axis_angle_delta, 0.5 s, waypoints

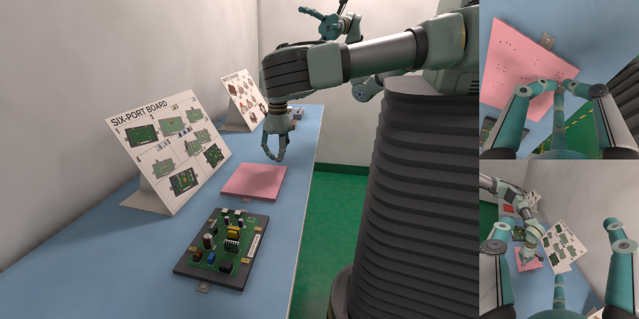R 445 -149 440, 43 90 -7, 90 -43 -6, 142, tips 0 -82 147, 71 41 147, -71 41 147. L 489 93 64, 0 0 -100, -35 -94 0, 13, tips 0 15 147, 11 -7 146, -13 -8 147. Base. Camera 242 839 420, 42 -80 -42, -90 -44 -6

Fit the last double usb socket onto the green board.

right position: 0.0 0.1 0.0; rotation: -0.97 0.24 -0.07 0.1; thumb: 0.0 0.0 0.0
left position: -1.1 11.2 1.5; rotation: 0.00 0.00 1.00 36.7; gripper: 0.0; thumb: 0.0 -0.5 -0.3; index: -0.3 0.2 -0.1; middle: 0.6 0.7 -0.4
base: 0.0 0.0 0.0
